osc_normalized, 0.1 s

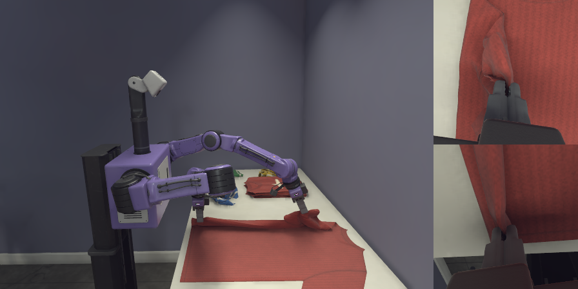R 259 88 863, 0 15 -99, -1 -99 -15, 4. L 708 40 916, 40 6 -92, -10 -99 -11, 4. Base. Camera 371 -1097 1456, -2 98 -21, 100 1 -3

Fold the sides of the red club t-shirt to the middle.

[-0.001, -0.033, -0.025, 0.065, -0.003, 0.000, 1.00, -0.001, -0.078, -0.066, 0.045, -0.028, -0.043, 0.97, 0.000, 0.000, 0.000]
